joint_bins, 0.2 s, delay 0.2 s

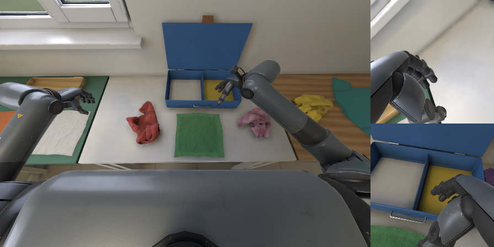R joints 12 55 -24 127 50 -72 71, 510 -167 150, -17 50 -85, 94 -17 -29, 96, tips 17 -13 122, 29 106 123, 6 107 125, -18 107 121. L joints -26 58 18 127 51 -63 17, 445 450 152, 0 1 -100, -100 -1 0, 45, tips 17 -16 124, 26 -78 125, 6 -77 125, -15 -78 121. Torso joints 671. Base. Head 0 63. Camera 113 0 626, 45 0 -89, 0 -100 0

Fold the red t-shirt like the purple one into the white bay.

163 104 93 118 118 112 150 255 128 128 128 128 128 128 128 128 128 128 128 128 128 128 128 128 128 128 128 121 128 128 128 128 128 128 128 128 128 128 128 128 128 128 128 128 128 128
